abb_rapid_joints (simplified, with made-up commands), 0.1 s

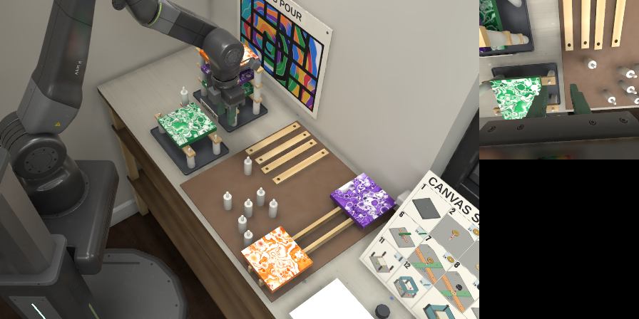R joints 54 40 92 0 48 0, 288 -424 976, 0 0 -100, -81 -59 0, 36. Torso joints 538. Base. Camera -627 -461 1919, 63 0 -78, 0 -100 0
MoveAbsJ [54.0,40.3,91.5,0.2,48.0,-0.2], v10, fine, tool0;
g_MoveTo 36.1;
Set_torso [537.7];
Set_base [0.0,0.0,0.0];

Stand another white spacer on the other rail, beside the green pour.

MoveAbsJ [59.3,44.3,90.0,-0.2,45.5,-5.2], v400, fine, tool0;
Set_base [-0.3,0.1,0.0];
